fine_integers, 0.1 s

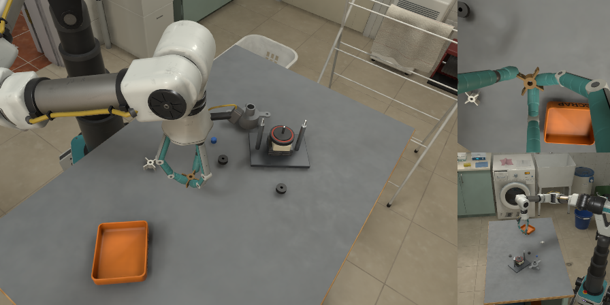R 171 -651 118, 1 0 -100, -64 -77 -1, 17, tips 0 -29 199, 7 4 199, -8 4 199. Base. Camera 64 -1062 706, 27 59 -76, 94 -34 7
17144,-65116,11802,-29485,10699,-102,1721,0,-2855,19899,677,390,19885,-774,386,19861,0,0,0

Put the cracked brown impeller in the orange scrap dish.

10531,-67564,10375,-29891,9680,-4,180,0,-1380,19566,-655,-768,19184,470,-659,19253,11,-12,1
